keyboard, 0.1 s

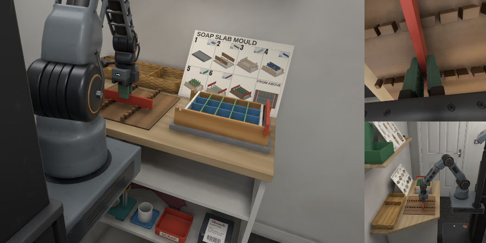R -174 363 882, 0 100 0, 32 0 95, 9. Base. Camera 415, 5 46 89, 99 -11 0

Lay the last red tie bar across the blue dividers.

> d1 r24 x9
